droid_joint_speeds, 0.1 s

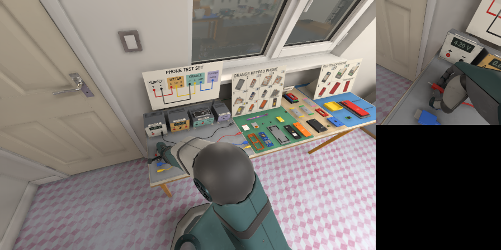R joints -85 38 113 -11 33, 84 578 -4, -31 16 -94, 52 85 -3, 6, tips 18 32 106, 18 62 108, 6 43 74. Torso joints 473. Base. Head 46 52. Camera -8 227 696, 43 44 -79, 72 -70 0

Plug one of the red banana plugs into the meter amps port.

[0.00, 0.00, 0.00, 0.00, 0.00, 0.98, 0.000, 0.000, 0.000, 0.000, 0.000, 0.000, 0.000, 0.000, 0.000, 0.000, 0.000, 0.000, 0.00, 0.00, 0.00]
